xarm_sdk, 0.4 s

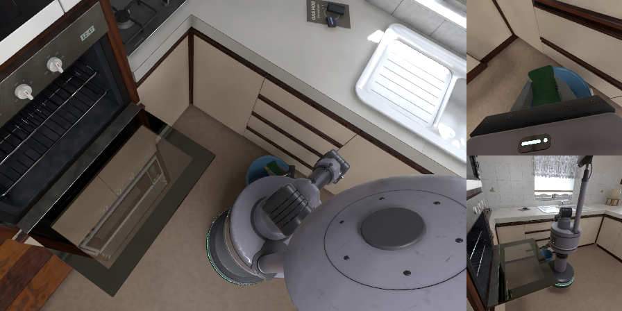R 89 -375 415, 54 -39 -74, -59 -81 -1, 51. Camera 163 286 1939, 9 -37 -93, -84 -53 13
arm.set_servo_cartesian([89.4, -375.0, 415.0, -179.6, -42.0, -36.4])
arm.set_gripper_position(396)

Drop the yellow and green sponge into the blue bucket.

arm.set_servo_cartesian([89.4, -374.7, 376.6, -179.6, -42.0, -36.4])
arm.set_gripper_position(382)
